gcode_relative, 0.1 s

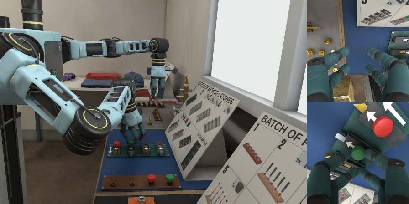R 404 -3 48, 20 15 -97, -59 80 0, 18, tips 18 -16 131, 19 18 131, -19 6 127, -19 -5 127. L 507 197 189, 0 -1 -100, 0 -100 1, 30, tips 19 23 131, 19 -23 131, -19 -23 131, -19 23 131. Base. Camera 371 -888 419, 11 97 -24, 99 -10 4

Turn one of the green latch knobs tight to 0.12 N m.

T1 G91 G1 X0.0 Y0.0 Z0.0 A0.0 B0.0 C0.0 S3.6
T2 G91 G1 X0.0 Y0.0 Z0.0 A0.0 B0.0 C0.0 S29.9
